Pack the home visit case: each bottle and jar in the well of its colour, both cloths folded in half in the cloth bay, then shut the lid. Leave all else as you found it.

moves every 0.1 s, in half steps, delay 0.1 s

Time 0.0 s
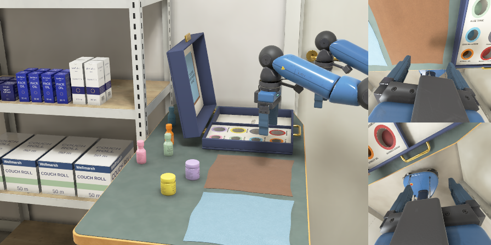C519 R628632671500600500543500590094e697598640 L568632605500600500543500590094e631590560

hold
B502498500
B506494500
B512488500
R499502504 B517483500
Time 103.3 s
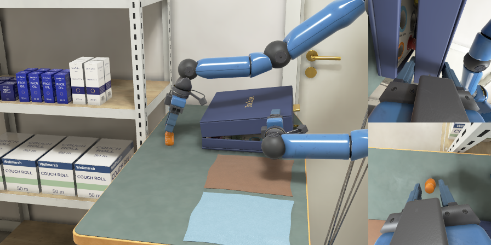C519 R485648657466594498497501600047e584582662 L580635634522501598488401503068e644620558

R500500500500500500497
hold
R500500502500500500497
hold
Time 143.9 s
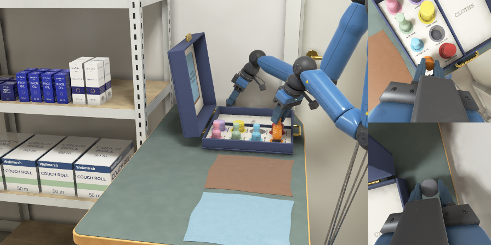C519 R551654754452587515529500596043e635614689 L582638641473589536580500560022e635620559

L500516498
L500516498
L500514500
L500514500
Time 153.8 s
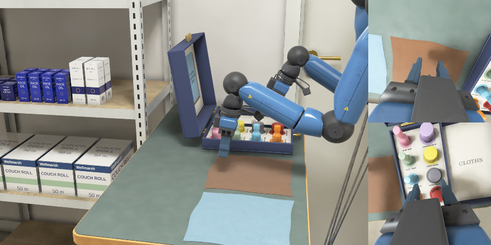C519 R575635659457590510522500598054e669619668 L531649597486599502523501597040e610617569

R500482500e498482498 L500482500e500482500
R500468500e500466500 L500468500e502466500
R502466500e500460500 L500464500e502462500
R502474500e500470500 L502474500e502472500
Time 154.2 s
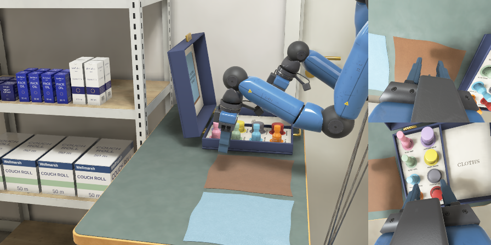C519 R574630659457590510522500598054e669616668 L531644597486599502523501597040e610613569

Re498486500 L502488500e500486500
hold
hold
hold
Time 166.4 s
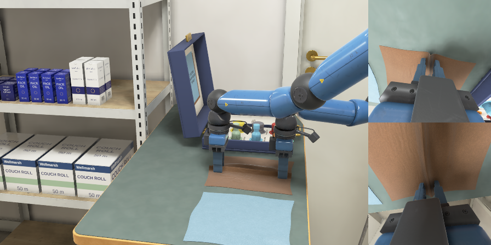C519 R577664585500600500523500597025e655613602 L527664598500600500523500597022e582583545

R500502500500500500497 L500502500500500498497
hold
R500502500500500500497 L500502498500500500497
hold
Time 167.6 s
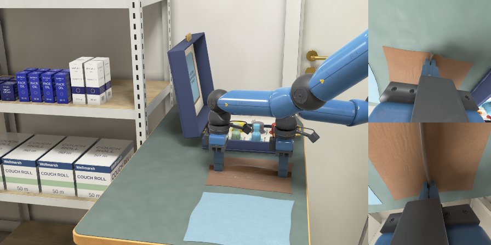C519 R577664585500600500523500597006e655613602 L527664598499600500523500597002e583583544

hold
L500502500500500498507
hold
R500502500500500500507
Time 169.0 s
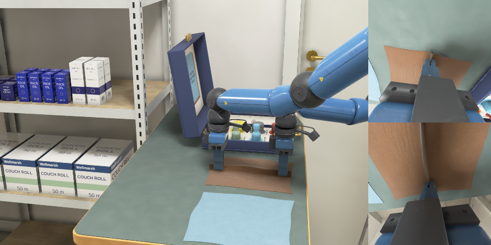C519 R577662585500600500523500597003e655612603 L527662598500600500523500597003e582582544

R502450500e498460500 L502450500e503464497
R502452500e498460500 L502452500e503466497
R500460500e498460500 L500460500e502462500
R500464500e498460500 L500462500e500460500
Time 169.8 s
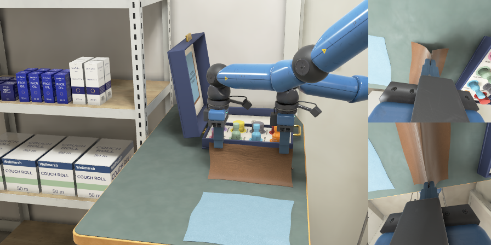C519 R577643585500600500523500597003e655594603 L527642598500600500523500597003e583565544

Re500476500 Le498472502
hold
hold
L498498500
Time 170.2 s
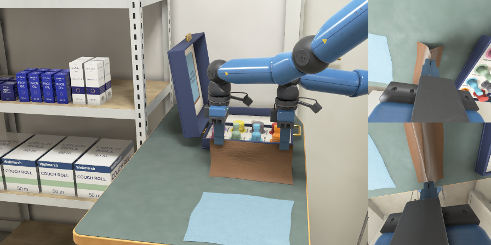C519 R577641585500600500523500597003e655589603 L528641598500600500523500597003e582559545

hold
hold
hold
R502492500 L500492500
R500486500500500502500 L500486500
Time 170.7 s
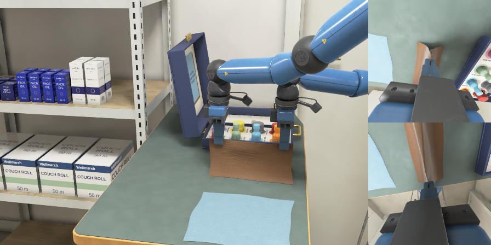C519 R577641585500600500523500597003e655589603 L527640598500600500523500597003e582559545

R500476500499500504500 L500478500
R502468498497500505500 L502468498
R501462496497500507500 L501462494500500502500
R500460492498500509500 L500460490
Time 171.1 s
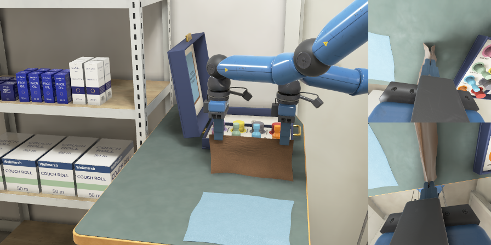C519 R577636585497600499523502597003e656589603 L527636598500600500523500597003e583561543

R501460485496500509500 L501460484498498502500
R502460479496500509500 L502460479499498504500
R501462477496500509500 L501462475501500506500
R501462477494500511500 L500462473501500506500
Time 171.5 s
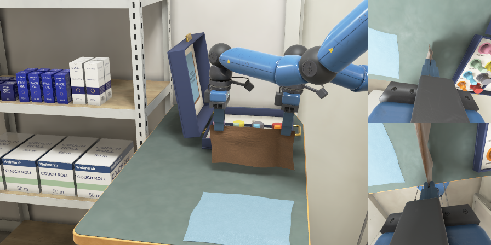C519 R577627582490599496523506597003e658589603 L528627595498600500522500598003e587566539

R501462477494502511500 L500462473501500504500
R501462475496502509500 L501462475501500504500
R501462477496500509500 L501464475501500504500
R499462478494500510500 L499464476501500506500
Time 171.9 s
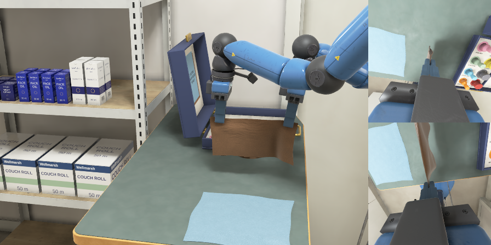C519 R577618577482598493523511597003e659589604 L528618589494600502522500598003e590570535

R500466480494502510500 L499468478
R502472481496500509500 L500472482499500504500
R501480487497500507500 L501478485
R500486492 L500486492
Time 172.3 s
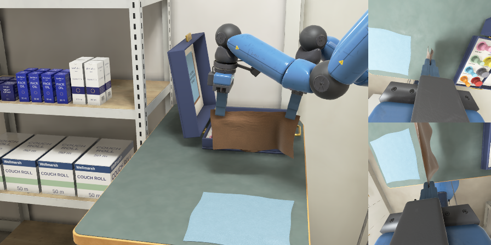C519 R577611572474596490522516596003e659589604 L527611584490599502522500598003e591573532

hold
hold
hold
hold
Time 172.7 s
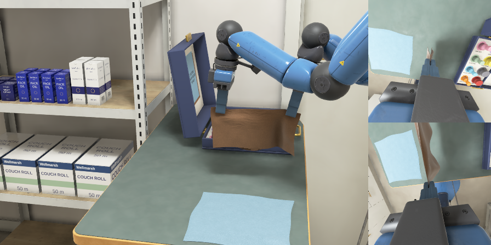C519 R577609571473596489522517596003e659589604 L527609583490599502522501597003e591573531

hold
hold
hold
hold
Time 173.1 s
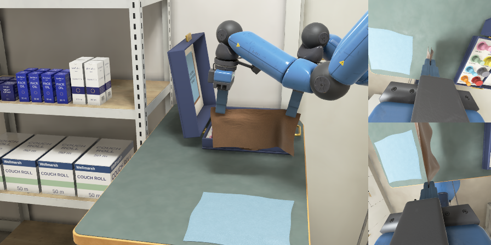C519 R577609571473596489522517596003e659589604 L527609583490599502522500597003e591573532

hold
hold
hold
hold
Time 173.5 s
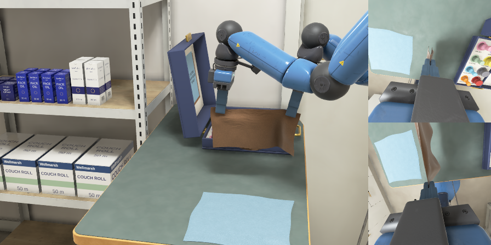C519 R577609571473596489522517596003e659589604 L527609583490599502522500597003e591573532

hold
hold
hold
B500498500
B501492500
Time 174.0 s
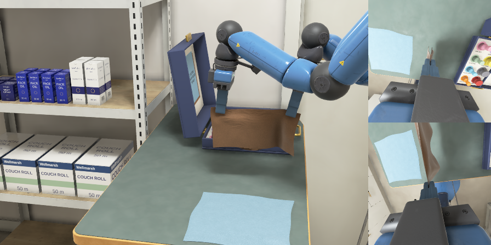C519 R577609571473596489522517596003e659589604 L527609583490599502522500597003e591573532

B502484500
B503476500
B503470500
B504464500
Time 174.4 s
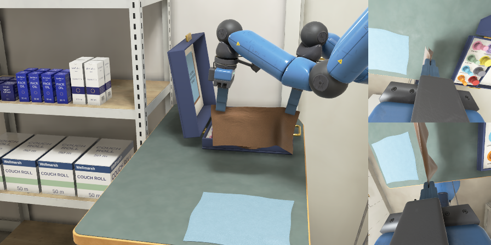C519 R578609579473596490522516596003e660589610 L528609590490599502522500597003e592573538

B504458500
B505453500
B505449500
B506446500
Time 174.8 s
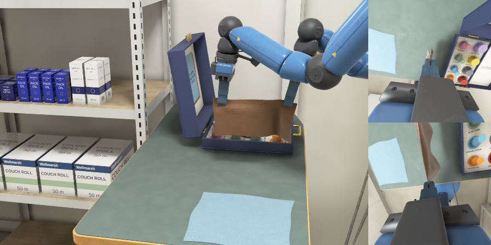C519 R580609599473596489522517596003e662589629 L531609610490599502522500597003e594573556

B506443500
B506441500
B506440499
B507440499
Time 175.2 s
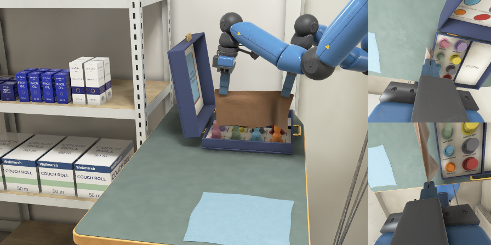C519 R583609625473596489522517596003e665589654 L534609637490599502522500597003e597573582

B507441500
B506442500
B505445500
B505449500
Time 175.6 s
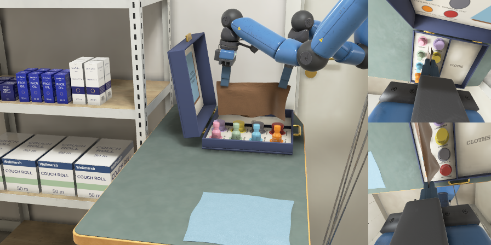C519 R587609652473596489522517596003e668589681 L537609663490599502523501597003e601573608

B505453500
B505458500
B504464500
B503470500
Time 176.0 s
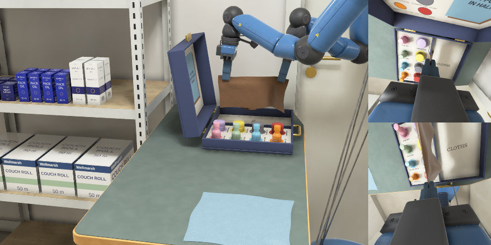C519 R589609672473596489522517596003e671589702 L540609684490599502522501597003e603573630

B502477500
B502483500
B501491500
hold
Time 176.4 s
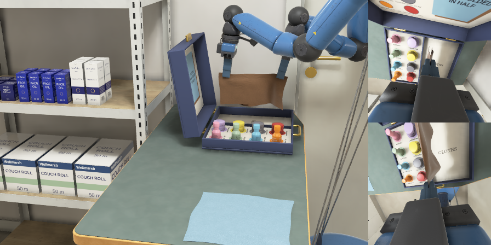C519 R591609682473596489522517596003e672589713 L541609694490599502522501597003e605573641

hold
hold
hold
hold
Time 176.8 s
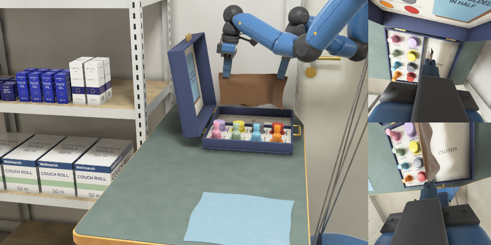C519 R590609681473596489522517596003e672589714 L541609692490599502522500597003e605573641

hold
hold
hold
hold
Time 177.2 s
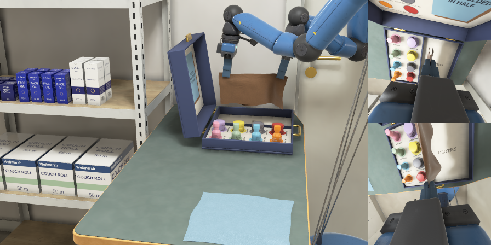C519 R591609682473596489522517596003e672589714 L541609693490599502522501597003e605573641

hold
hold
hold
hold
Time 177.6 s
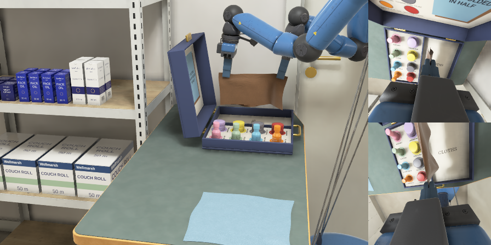C519 R590609681473596489522517596003e672589714 L541609693490599502522500597003e605573641

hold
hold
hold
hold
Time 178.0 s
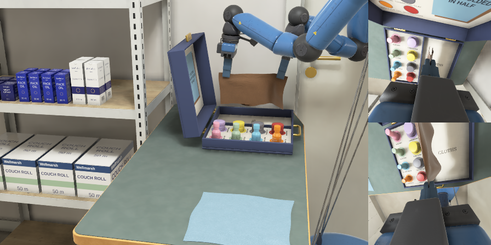C519 R591609681473596489522517596003e672589714 L541609693490599502522501597003e605573641

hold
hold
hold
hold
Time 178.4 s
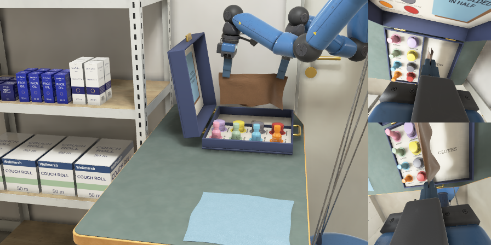C519 R590609681473596489522517596003e672589714 L541609693490599502522500597003e605573641

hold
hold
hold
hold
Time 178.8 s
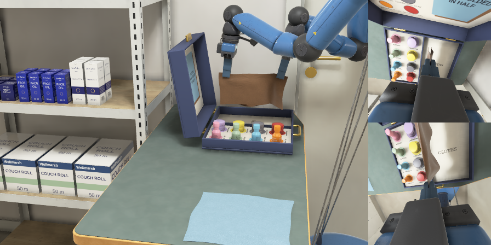C519 R590609681473596489522517596003e672589714 L541609693490599502522500597003e605573641

R500504502499500496500 L500504502500500498500
R500510502498498492500 L500510502499500496500
R501514504499498488500 L500514502499500494500
R501518504501498485500 L500518502498500492500
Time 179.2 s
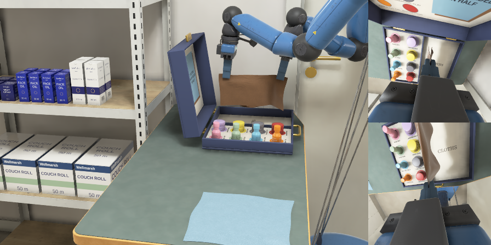C519 R591611682477597488522517596003e672589714 L541611693492600501523500597003e604572642

R501518504499498486500 L501518504498500492500
R503518503499498486500 L501518504498500492500
R503514503499498488500 L503514503499500494500
R501510504500498492500 L502510502499500496500
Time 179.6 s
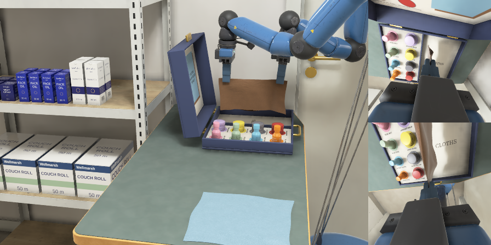C519 R591615683489599488522515596003e668589712 L541615694498600500523501597003e602571643

R500506502499498496500
R502502500500500498500 L500500500
hold
L500500500
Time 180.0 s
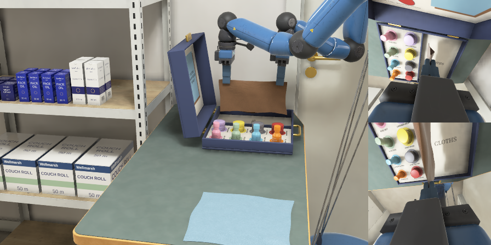C519 R591616683492599487522514596003e666589712 L541616694499600499523501597003e602570643

hold
hold
R500498498
L498500498
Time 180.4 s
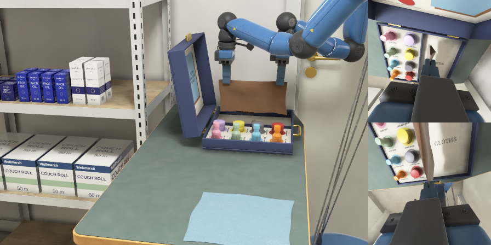C519 R591616683492599487522514596003e666589712 L541616694499600500523501597003e602570643

hold
hold
hold
hold
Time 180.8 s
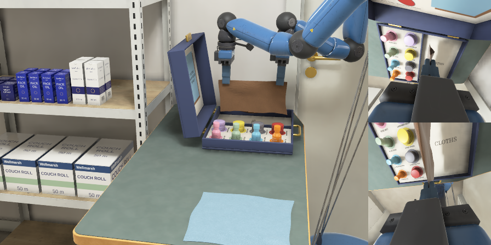C519 R591616683492599488522514596003e666589712 L541616694499600500523501597003e602570643

hold
hold
hold
hold
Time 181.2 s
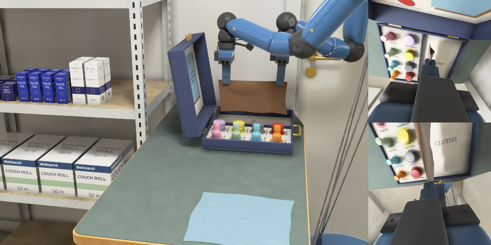C519 R591616683492599487522514596003e666589712 L541616694499600500523501597003e602570643

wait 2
R500502500 L502500500
R500512500e500512500 L502512500e498512500
R500528500e500530500 L500528500e498528500
R500542500e502540500 L500542500e498540500
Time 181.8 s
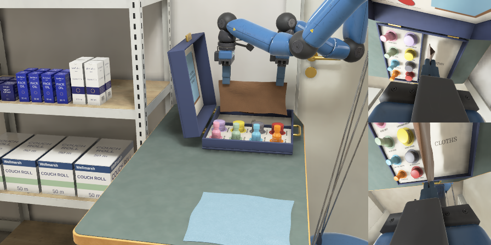C519 R591617683492599487522514596003e666590712 L541617694499600500523501597003e602571643

R500548500e504542501 L500548500e500542500
R500546500e502540502 L500546500e500540500
R500540498e500540500 L500540500e498538500
R502530500e498540498 L500528500e498538500
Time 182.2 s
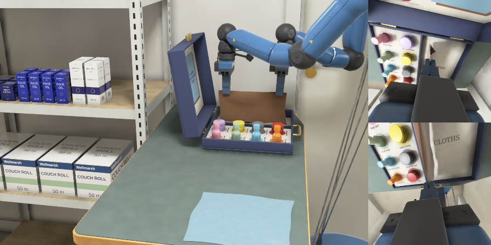C519 R591627683492599488522514596003e667599712 L541628694499600499523501597003e602580643

R502514500e496528499 L500514500e496526501
hold
L500498500
R500500500
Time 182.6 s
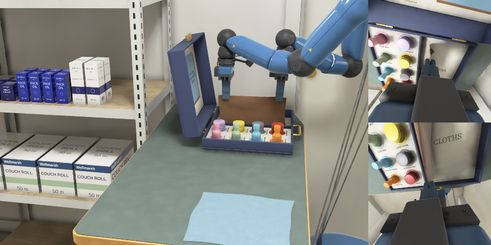C519 R591631683492599487522514596003e666605712 L541632694499600499523501597003e601586643

hold
hold
L500500500500500498500
hold
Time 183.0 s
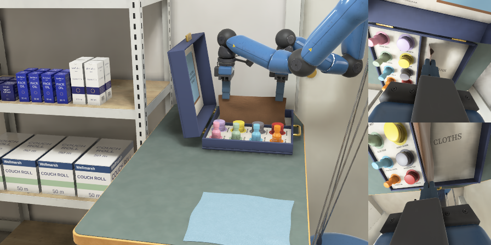C519 R591631683492599487522514596003e666605712 L541631694499600500523501597003e602586643

hold
hold
hold
hold
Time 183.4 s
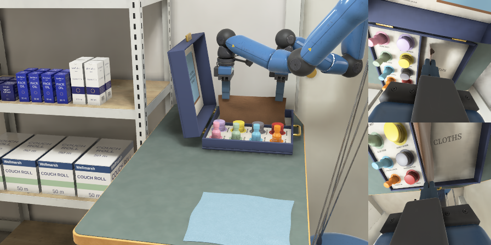C519 R591631683492599487522514596003e666605712 L541631694500600499523501597003e601585644

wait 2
R500502502 L502502500
R500506502 L502506502
R503512505 L503512505502500500500
R504516509 L504516507
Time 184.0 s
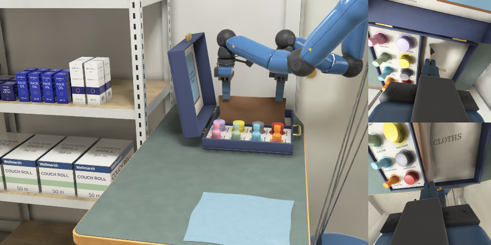C519 R591632683492599487522514596003e666605712 L541632694500600499523501597003e601586643

R503518514 L505518513
R504520520 L504518520
R505520523502500498500 L505520523500500502500
R505522525 L505522525
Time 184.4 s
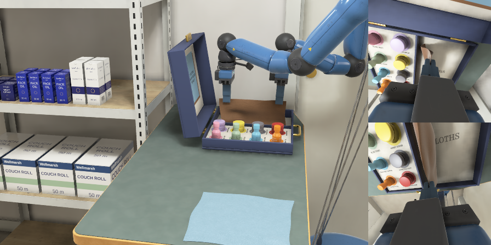C519 R592636686492599487522514596003e670605713 L542636697500600500523500597003e601585645

R505522525 L507522525500500502500
R507522525500500498500 L507520525501500504500
R505522525502498498500 L506520527
R505522525502500498500 L506522527
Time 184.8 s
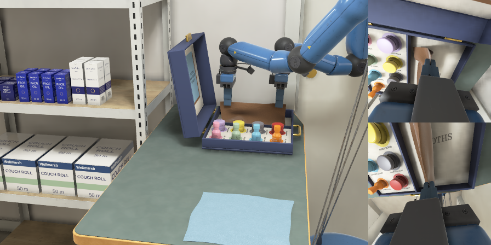C519 R593641692494599488522513597003e673605713 L544641703498600500523500597003e602584647

R505524525502500498500 L505522525502500502500
R505524525 L505524523
R505524523502500498500 L505524523501500504500
R505524523 L505524523
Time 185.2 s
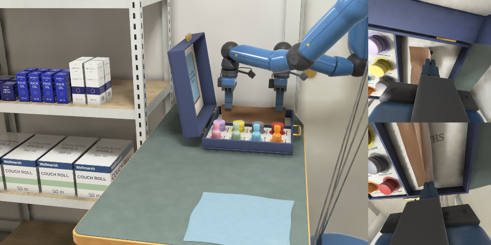C519 R594647697495599489522512597003e675604713 L545647709497600501523499597003e602582651

R505524523502500500500 L507526521501500504500
R507526521504500499500 L505524523501498504500
R507526521 L505524523501500504500
R505524522502500498500 L505524522503500503500
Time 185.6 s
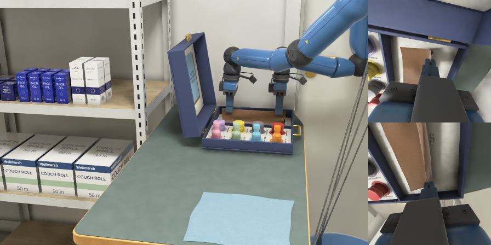C519 R596652703497599490522510597003e677604713 L546652714494600501522500598003e602579654

R505522522 L505522522503500503500
R505518522502500500500 L505518522
R504514520 L504514520
R503510516 L504510518
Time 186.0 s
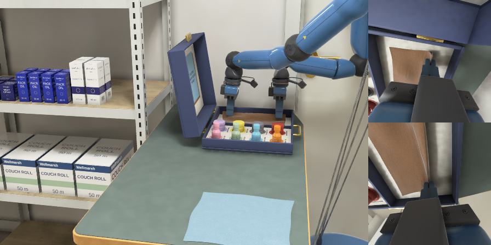C519 R597657707498600491522509597003e678604712 L547657719492600502522499597003e601575659

R503506512 L503506512
R502504508 L501502506
hold
hold
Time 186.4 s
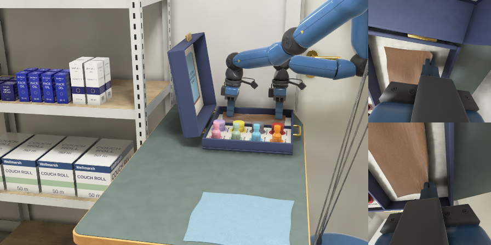C519 R597659710498600491522509597003e678604712 L548659722492600502522499597003e599570662

L500500500
hold
hold
R500500500500500500517 L502500500500500500517
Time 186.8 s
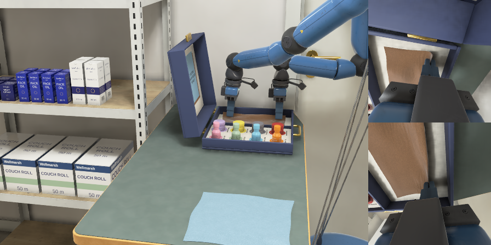C519 R597659710498600492522509597003e678604712 L548659722492600503522499597003e599570663

hold
L500500500
hold
hold
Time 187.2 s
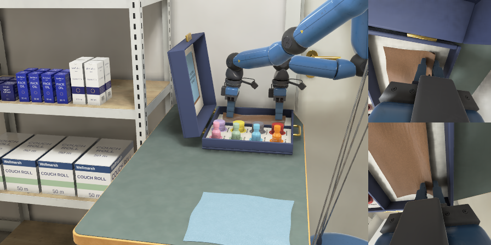C519 R597659710498600492522509597020e678604712 L548659722492600503522499597020e599570663

hold
R500494500 L500494500
R500486502 L500486500
R502478502500500502500 L502478500
R502470500 L502472502498500500500
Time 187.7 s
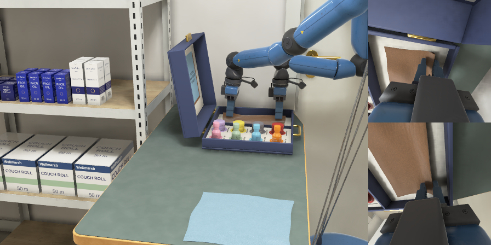C519 R597658711498600492522509597020e678604712 L548658722492600503522499597020e600571662

R500464500500500502500 L500464502
R500460500501500504500 L500460500
R499462496501502504500 L499462494500500498500
R496464489501502504500 L496462489
